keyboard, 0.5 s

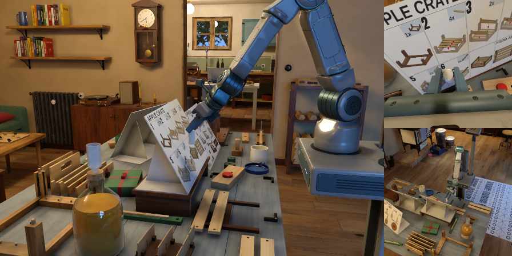R 1 268 1114, -55 76 34, 51 -1 86, 23. Camera 563, 0 23 97, 100 0 0

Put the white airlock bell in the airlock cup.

> a76 r38 s86 q14 x8
